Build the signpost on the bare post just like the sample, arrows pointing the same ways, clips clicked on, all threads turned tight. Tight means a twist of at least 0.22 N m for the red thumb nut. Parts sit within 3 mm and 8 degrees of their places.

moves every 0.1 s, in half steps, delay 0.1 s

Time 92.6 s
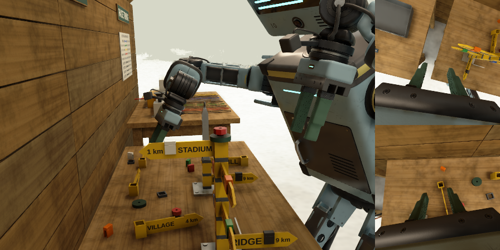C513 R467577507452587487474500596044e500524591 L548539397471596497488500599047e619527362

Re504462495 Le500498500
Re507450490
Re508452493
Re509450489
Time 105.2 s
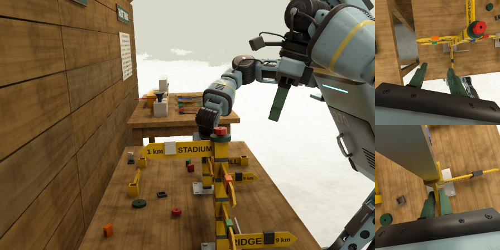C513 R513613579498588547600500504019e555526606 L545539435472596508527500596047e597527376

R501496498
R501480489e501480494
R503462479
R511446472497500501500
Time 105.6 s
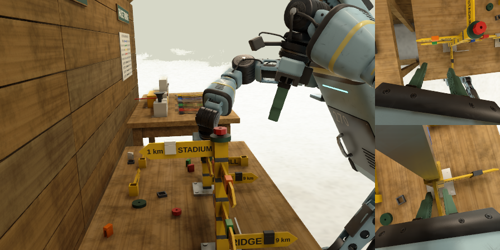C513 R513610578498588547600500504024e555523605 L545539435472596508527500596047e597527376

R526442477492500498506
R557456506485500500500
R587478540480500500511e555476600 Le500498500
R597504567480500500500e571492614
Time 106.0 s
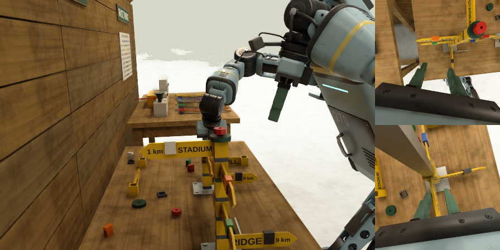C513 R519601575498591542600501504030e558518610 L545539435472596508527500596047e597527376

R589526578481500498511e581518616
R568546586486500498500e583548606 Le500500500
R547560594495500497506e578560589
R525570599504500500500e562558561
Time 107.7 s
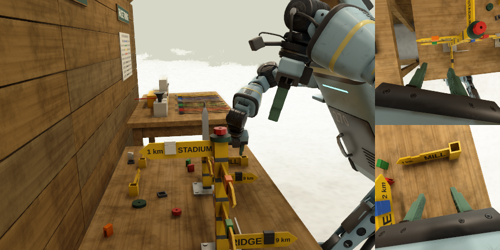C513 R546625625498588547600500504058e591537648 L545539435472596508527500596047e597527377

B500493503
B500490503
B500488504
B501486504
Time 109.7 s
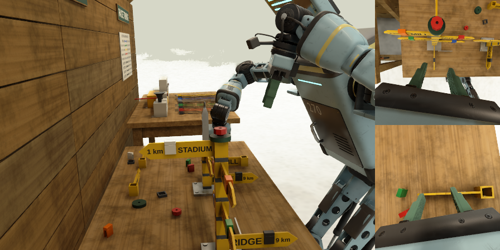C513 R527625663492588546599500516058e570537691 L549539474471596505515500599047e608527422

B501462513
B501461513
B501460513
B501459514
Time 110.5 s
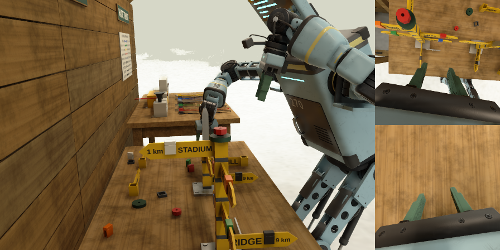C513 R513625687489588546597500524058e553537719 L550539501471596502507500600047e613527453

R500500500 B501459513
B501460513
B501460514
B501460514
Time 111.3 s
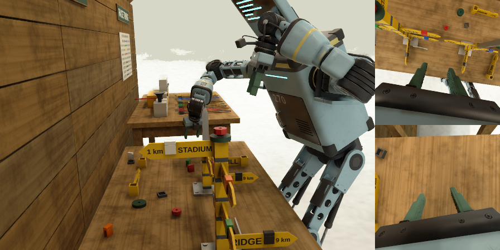C513 R496625710485588545595500531058e534537745 L548539527471596500499500600047e614527485

B501464512
B501466512
B501467511
B500469510
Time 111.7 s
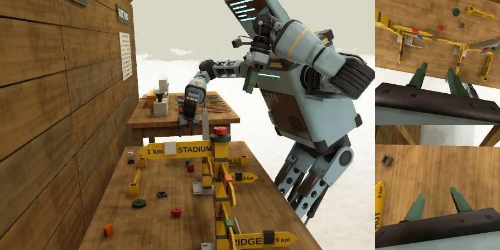C513 R489625718484588544594500534058e527537753 L547539537471596499496500600047e614527495

B500469510
B501471510
B501473510
B501474509
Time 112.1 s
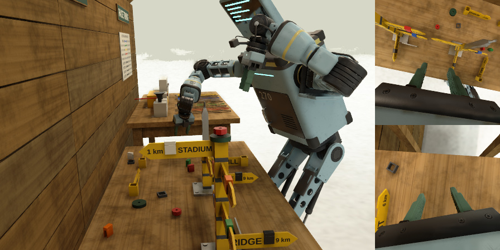C513 R483625727482588543593500537058e519537762 L545539547471596498493500600047e614527508

B500476508
B500478507
B500479507
B500481506
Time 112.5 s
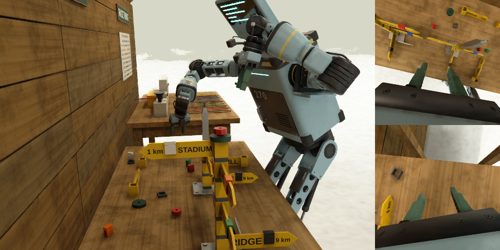C513 R477625733481588543592500540058e511537771 L544539555471596497490500600047e614527519

B500484505
B501486505
B501487504
B500489503
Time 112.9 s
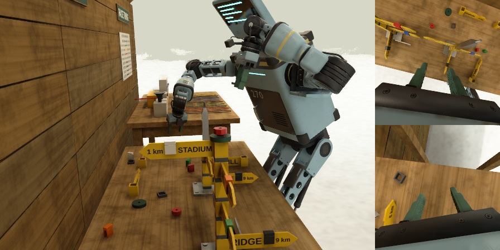C513 R473625737481588543591500541058e507537775 L543539560471596497489500599047e613527525

B500492503
B500494503
B500496502
hold
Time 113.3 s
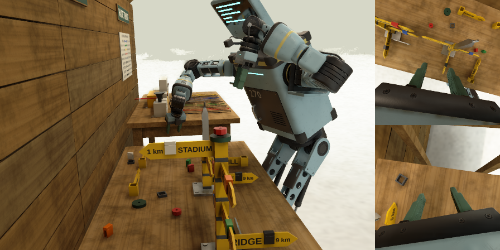C513 R471625739480588543591500542058e505537777 L542539562471596497488500599047e613527528

hold
hold
L495512520501506498500
L491524544500516496500
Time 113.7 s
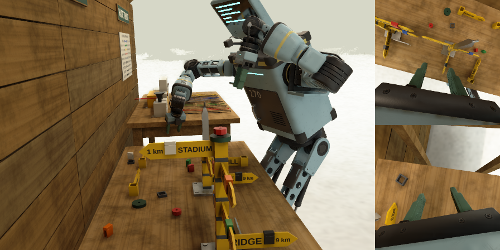C513 R471625739480588543591500542058e505537777 L542540564471596497489500599047e612527528

L481540575499534493500
L476552595501548489500
L472558604500560487500
L465560605498570486500e403518530
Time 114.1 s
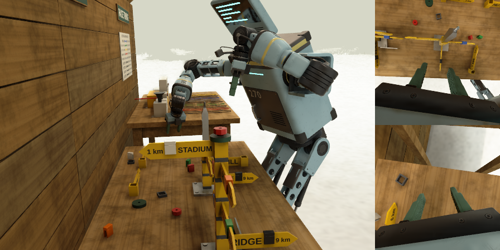C513 R471625739480588543591500542058e505537777 L537550582479598505523500597047e598530531

L461562605495576487500e396518540
L457562603494578489500e398502550
L454564600493576492500e404504555
L451564596492574494500
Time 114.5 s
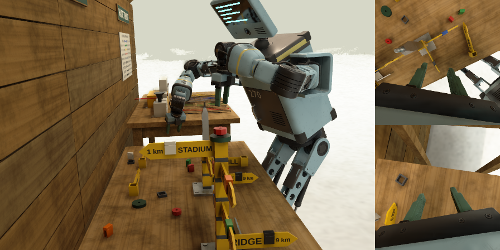C513 R471624739480588543591500542058e505537777 L528564605492599508572500569047e576532541

L449568591494572495500
L448568589493572497497
L447572586494570499500
L446576583495566502500
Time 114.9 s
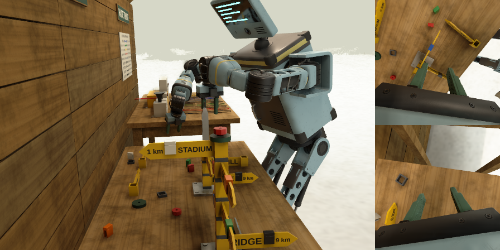C513 R471625739480588543591500542058e505537777 L517579624500600504597499522044e557539558

L445580581495562502500e445528581
L447584577495556502500e454530582
L449588573497550501500e463536580
L451592572499544502500e469538582
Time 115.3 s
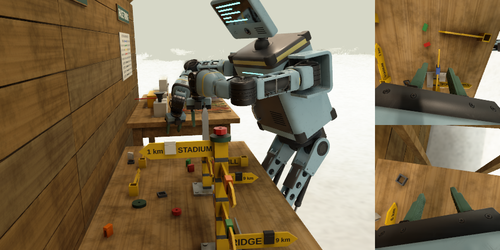C513 R471625739480588543591500542058e505537777 L506597641501600501598499479044e547546577

L454598567499532502500e476542581
L457602564501520503500e482544582
L462598555501508503500e491546577
L467592549
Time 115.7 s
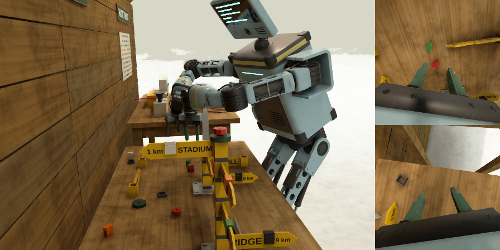C513 R471625739480588543591500542058e505537777 L497618655501600500593499462044e543555595

L477574536
L484550521
L490524508
hold
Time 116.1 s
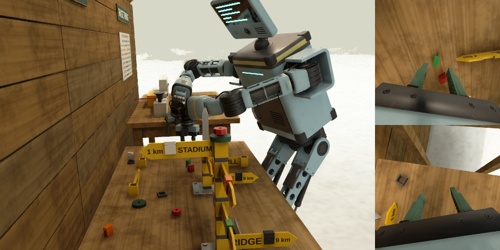C513 R471625739480588543591500542058e505537777 L493630661501600500593499462044e543561604

hold
hold
L499522497499500502492
L497544497499498502486
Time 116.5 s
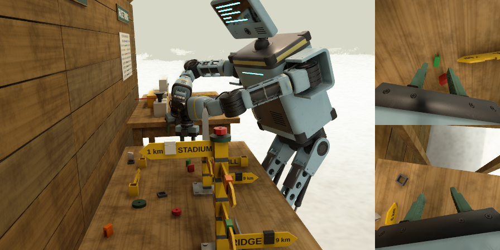C513 R471625739480588543591500542058e505537777 L493631661500600500593500463043e543562605

L497556497
L496554498500498500500
L500546500500498500500
L500536500
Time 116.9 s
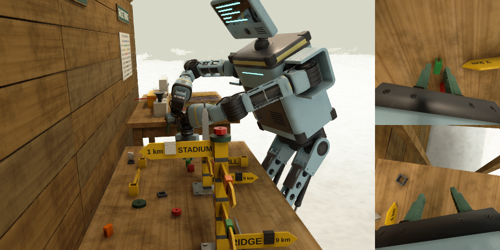C513 R471625739480588543591500542058e505537777 L493642661500600500593500464030e545566608

L501522498
L500508500
L500502500
hold
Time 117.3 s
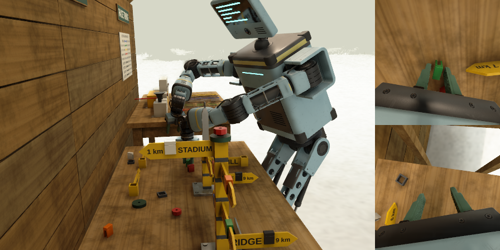C513 R471625739480588543591500542058e505537777 L493646660500600500593500464030e546569610

L500500500500500500470
hold
hold
hold
hold
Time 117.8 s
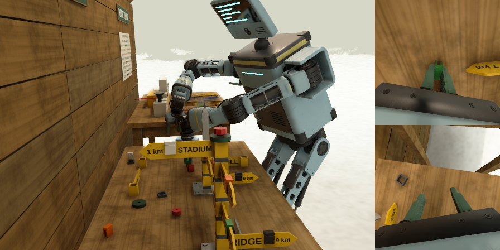C513 R471625739480588543591500542058e505537777 L493646660500600500593500464015e546569610

hold
L500478500
L500452500e489472480
L497424492497498501500e485456471
L495408482496496500500e485450465
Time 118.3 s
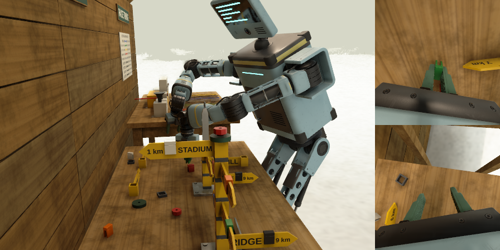C513 R471625739480588543591500542058e505537777 L492636660499600499594501465015e544564606

L493394468496492500500e486444458
L489390451493490501500e489440453
L483390437493490501500e493438448
L480400429496488500500e499446449
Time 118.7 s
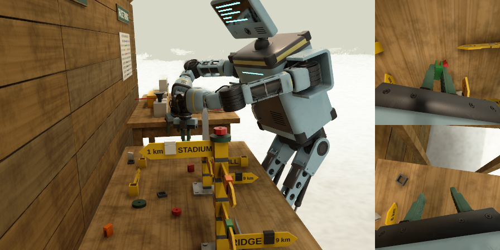C513 R471625739480588543591500542058e505537777 L490613650498600495596500471015e542551596

L475404420497486501500e504446449
L476410414498486499500
L475416407501486498500
L476424403503486499500
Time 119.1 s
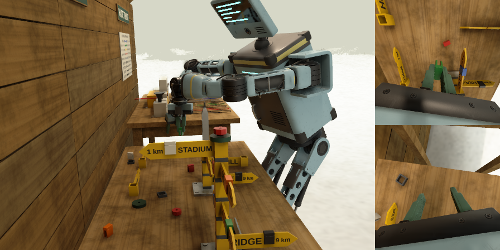C513 R471625739480588543591500542058e505537777 L485593632499600494598500481015e543541584

L479432398507486499500
L483440393510484498500
L492452388513484500500
L502464384515484500500e541486426
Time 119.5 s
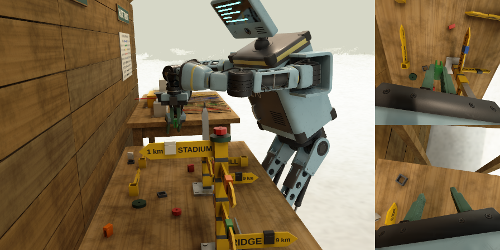C513 R471625739480588543591500542058e505537777 L482580609500600501600500493015e548536571

L516484384518486499500
L529500384518486499500
L543522392516490499500
L555536395512492499500
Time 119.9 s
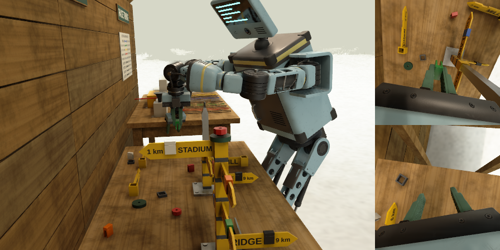C513 R471625739480588543591500542058e505537777 L487579584499599514600500503015e560538555

L564548404506496501500e579526428
L570554411
L571558422
L567556430501500498500
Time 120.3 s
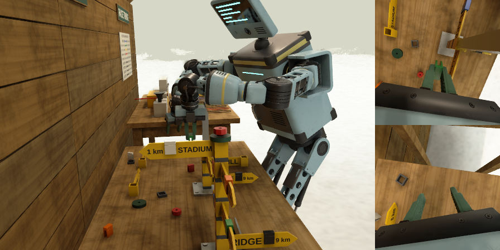C513 R471625739480588543591500542058e505537777 L502591565498599517600501504015e578544541

L552544449
L535528468
L516514485
L504504495
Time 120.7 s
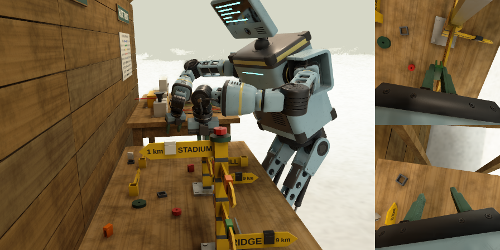C513 R471625739480588543591500542058e505537777 L510597557499598517600500504015e586547536

hold
hold
L508502497502500501500
L518504495504500502500
L522504495506500501500
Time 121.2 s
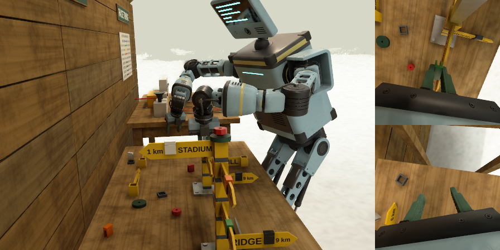C513 R471625739480588543591500542058e505537777 L511598556499598518600500504015e589548535

L520504496
L511508496
L503514499
L500524500
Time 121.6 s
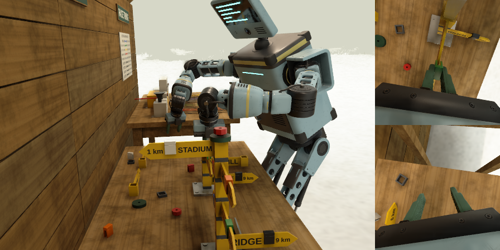C513 R471625739480588543591500542058e505537777 L514599556499598520600501504015e591548534

L500530500e502506501
L500530500e502506501
L500526500e502508501
L500522500502500501500e502508501
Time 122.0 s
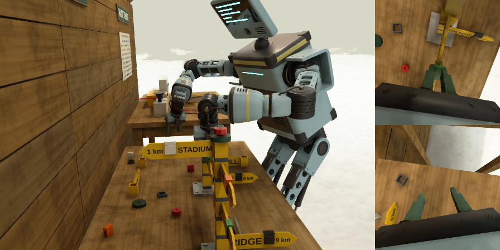C513 R471625739480588543591500542058e505537777 L514605556499598520600500504015e591550535

L500516500
L500510500
hold
hold
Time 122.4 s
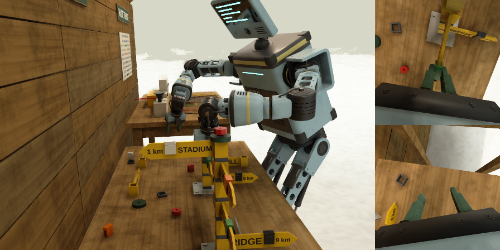C513 R471625739480588543591500542058e505537777 L514607556498598521600501504015e591551535

L502504496
L502502492501500498500
L501502487
L501500487496500500500
L500500491487500500500
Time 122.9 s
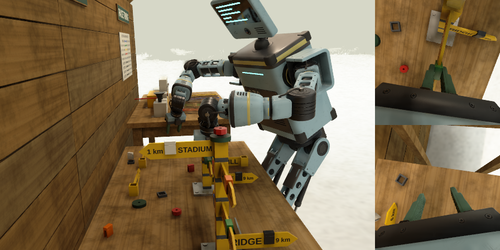C513 R471625739480588543591500542058e505537777 L514607554499598522600500504015e592551535

L501502494478500499500
L501504494477498498500
L500504496480498500500
L499512497
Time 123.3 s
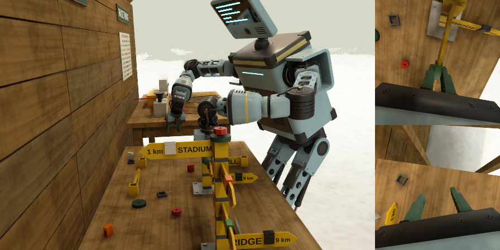C513 R471625739480588543591500542058e505537777 L514608554499600509600500504015e591550535

L500520500
L500528500
L502536501
L500542500
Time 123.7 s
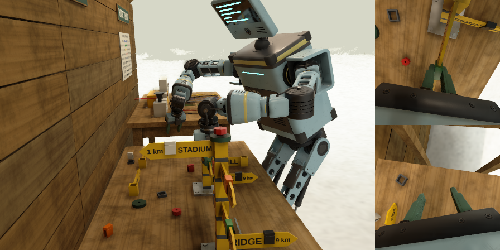C513 R471625739480588543591500542058e505537777 L514609554499600505600501505015e590550535

L503548499
L503548499
L503546499
L503532499
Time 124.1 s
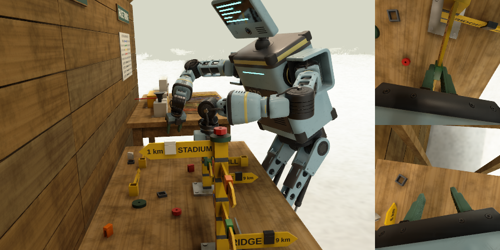C513 R472625739480588542591500542058e505537777 L514609554498600505600502505015e590551535

L503518499
L501504498
L501494498
L501486498
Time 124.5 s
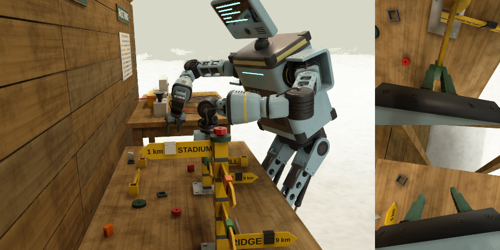C513 R471625739480588543591500542058e505537777 L514608554499600504600501505015e590550535

L500484500
L499486502
hold
L498496499
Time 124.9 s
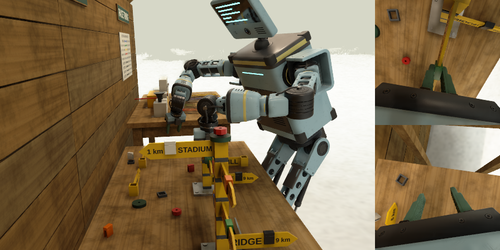C513 R471625739480588543591500542058e505537777 L515607554499600503600501505015e590550535

L499498497
L500498496
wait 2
L499498497497500501500
L499498497494500499500
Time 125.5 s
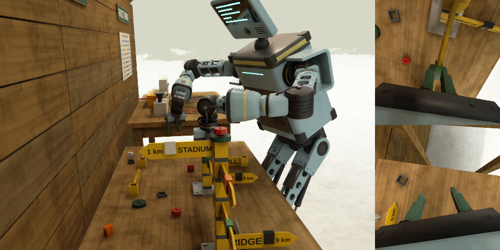C513 R471625739480588543591500542058e505537777 L515606554499600504600501505015e590550535

L501504498
L501510498498500499513
Le498494499
hold
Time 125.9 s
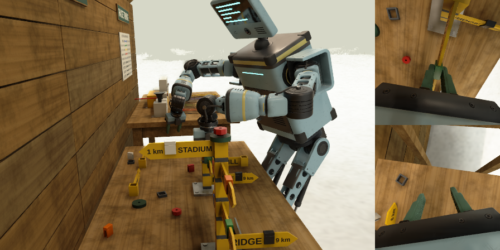C513 R471625739480588543591500542058e505537777 L515607553500600501600500505023e590550535

hold
R497502501 L501498503
R479506502504492502500 L499480502
R459512503507482503500 L500458500
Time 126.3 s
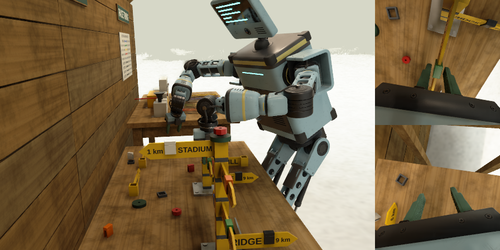C513 R470625739480588543591500542058e504537777 L515607553500600501600500505028e589548535

R438516505510464507500e492516488 L506446501497492501500
R424520507515450511500e496518494 L520448505496480498503
R418520506517440516500e501522498 L555470510495458497500
R415520503517434521500e509526509 L591500513491438496508
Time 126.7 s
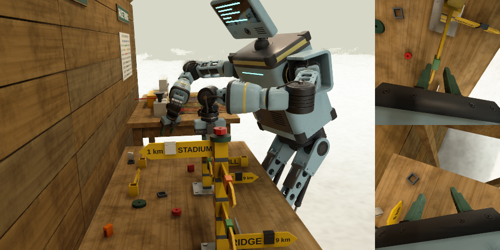C513 R456629740462582542575500566058e503540775 L518596554500600499599501515031e593544533

R416518501514436522500e507516508 L610528511489428495500
R421518504512444521500e505512504 L614546506490424493505
R436514501507460514500e506514505 L612556501491424491500
R455512501503476508500e506518505 L606562498490422489503
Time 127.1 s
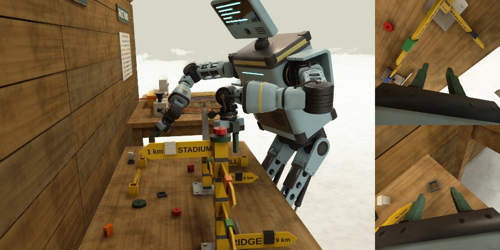C513 R441632741438572530543500590058e504543776 L538601556504600493582501558041e606545529

R476504500e504512502 L600562498492424488500
L597564499493424486500
L591560502496428485500
L583556507498436486500
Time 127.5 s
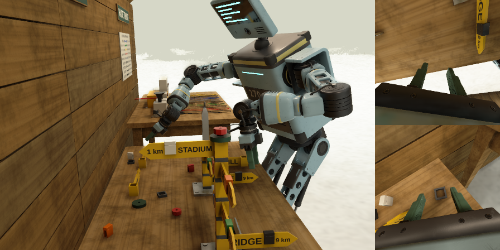C513 R435634741432570524534500594058e505545776 L560614555517598493538500593044e619548528

L562542509498456490500
L542528508498474495500
L521514507501488498500
L507504503501496498500
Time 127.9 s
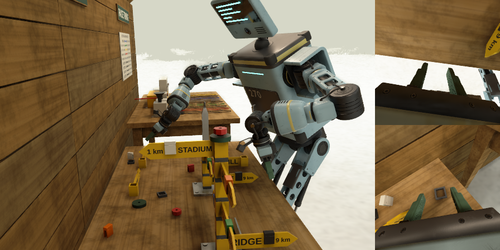C513 R435634741432570524534500594058e505545776 L574624557526597499502501600044e628549529

hold
hold
R491520505502498501496
R485542509501498503492
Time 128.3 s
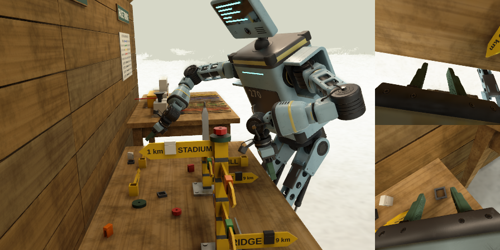C513 R435634741432570524534500594058e505545776 L575624557526596499501500600044e628549529

R482554510499498502500
R481550509
R483542508
R487534505
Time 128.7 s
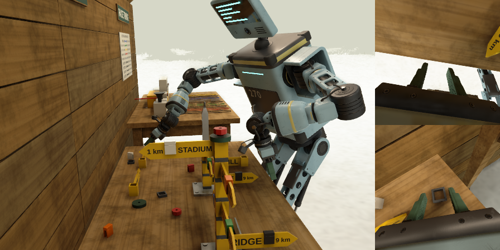C513 R431645743431569523532500595050e503552771 L575624557526596499502500600044e628549529

R493520501
R497508501
hold
hold
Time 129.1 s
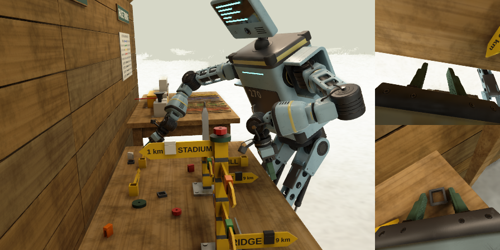C513 R430648744431569523532500595050e502554769 L575624557526596499502500600044e628549529

R500500500500500500479
hold
hold
hold
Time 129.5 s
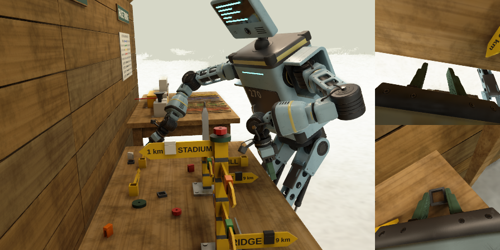C513 R430648744431569523532500595035e502554769 L575624557526596499502500600044e628549529

hold
R501500498500500500493
hold
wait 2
R504478500
